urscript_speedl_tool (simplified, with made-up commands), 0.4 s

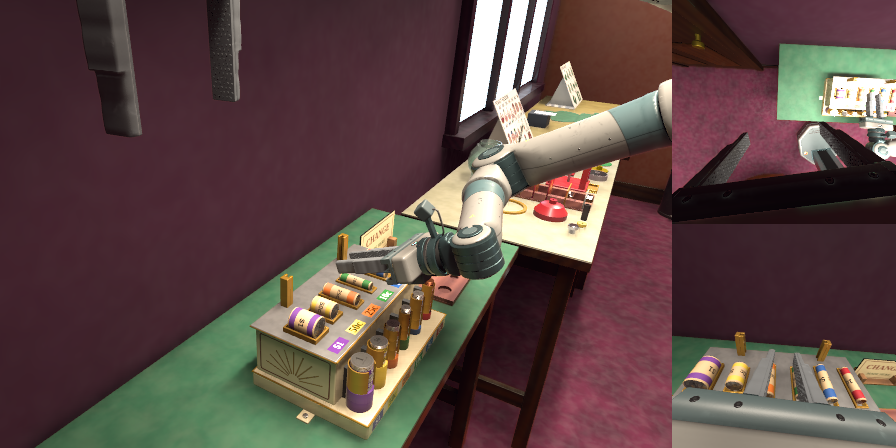R 46 472 834, -74 40 53, 58 0 81, 34. L -123 89 415, 0 100 0, 34 0 94, 128. Base. Camera 673, 2 43 90, 100 -4 0

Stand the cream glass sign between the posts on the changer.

right: speedl(in_tool([0.042, 0.138, 0.060, -0.48, -0.44, 0.29]), a=5)
right: rq_move(187)
left: speedl(in_tool([0.000, 0.000, 0.000, 0.00, 0.00, 0.00]), a=5)
left: rq_move(0)
set_base([0.000, 0.000, 0.000])
